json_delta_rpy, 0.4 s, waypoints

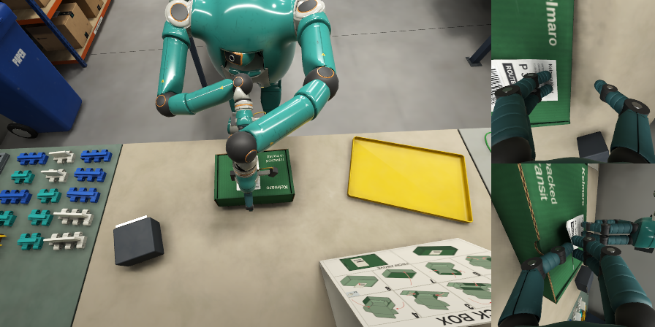R 546 84 105, 86 19 -47, 46 10 88, 0, tips 0 -8 145, 12 5 147, -12 5 147. L 677 114 99, 12 3 -99, 97 20 13, 65, tips 0 42 145, 12 -41 147, -12 -40 147. Base. Camera 909 201 785, -43 -15 -89, -17 98 -9

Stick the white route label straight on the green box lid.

{"right": {"position": {"x": 0.2, "y": 0.2, "z": 0.0}, "thumb": {"thumb_x": 0.0, "thumb_y": 7.7, "thumb_z": -3.4}, "index": {"index_x": 0.0, "index_y": -6.5, "index_z": -2.7}, "middle": {"middle_x": 0.0, "middle_y": -6.0, "middle_z": -2.6}}, "left": {"position": {"x": -0.1, "y": 0.0, "z": -3.2}, "rotation": {"roll": -0.1, "pitch": 0.1, "yaw": 0.0}, "thumb": {"thumb_x": 0.0, "thumb_y": 0.3, "thumb_z": 0.0}, "index": {"index_x": 0.0, "index_y": -0.6, "index_z": 0.1}, "middle": {"middle_x": 0.0, "middle_y": -0.3, "middle_z": 0.2}}, "base": {"forward": 0.1, "left": 0.1, "turn_left": 0.0}}
